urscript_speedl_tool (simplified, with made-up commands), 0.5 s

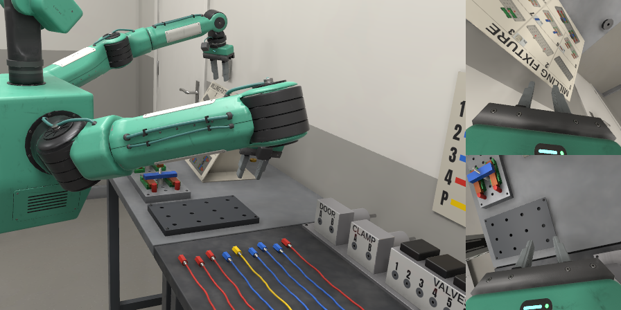R 67 418 1226, -22 93 28, 94 13 31, 41. L -30 252 1837, 15 97 21, -81 0 58, 37. Base. Camera 549, 2 29 96, 100 -6 0

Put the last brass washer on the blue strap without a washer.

right: speedl(in_tool([0.233, 0.031, 0.083, 0.28, 0.62, 0.23]), a=5)
right: rq_move(161)
left: speedl(in_tool([0.000, 0.000, 0.000, 0.00, 0.00, 0.00]), a=5)
left: rq_move(170)
set_base([0.000, 0.000, 0.000])
